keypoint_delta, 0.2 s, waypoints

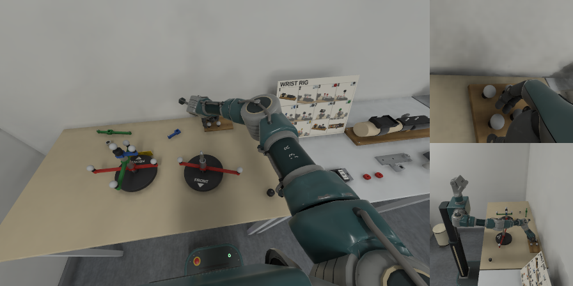R -35 590 599, 0 100 1, 55 0 84, 41, tips 15 19 124, 24 75 126, 7 74 125, -10 40 66, -21 39 59. Base. Head -8 52. Camera 631, 0 79 61, 100 0 0

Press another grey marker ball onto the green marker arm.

R500499500502501505497500497t500500500m500500500r500500500l501500500 B500500500 E500500
